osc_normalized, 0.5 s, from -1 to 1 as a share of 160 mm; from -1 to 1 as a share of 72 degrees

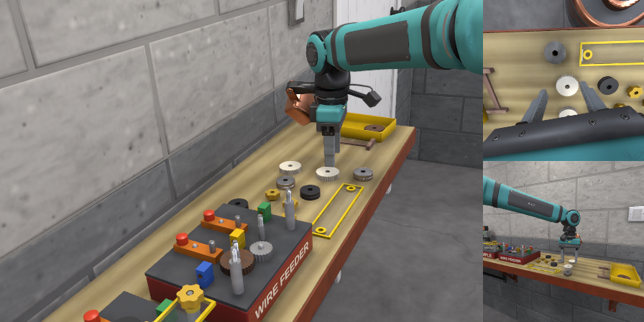R 421 -369 933, 0 -1 -100, -11 99 -1, 62. Camera 177 509 1350, 43 -80 -42, -90 -43 -9

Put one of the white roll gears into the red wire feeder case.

[0.006, 0.012, -0.056, -0.002, 0.003, 0.000, -0.13]
